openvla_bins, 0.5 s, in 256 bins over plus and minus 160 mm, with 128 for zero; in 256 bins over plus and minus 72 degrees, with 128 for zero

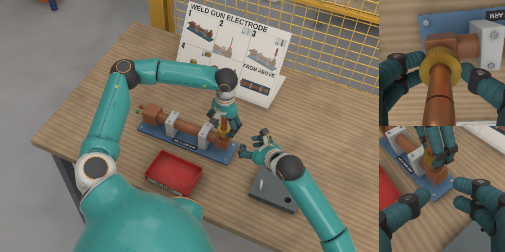R 187 57 1402, -32 -23 92, 91 -33 23, 24, tips 0 -21 146, 12 20 147, -12 20 147. L 115 8 1536, 3 62 79, -82 -44 38, 34, tips 0 26 145, 12 -25 146, -12 -26 146. Base. Camera 1356, -3 -61 -79

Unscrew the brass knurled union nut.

128 128 128 128 128 128 48 128 128 128 128 128 128 128 128 128 128 129 128 128 131 132 83 128 153 137 128 108 134 128 108 134 128 128 128
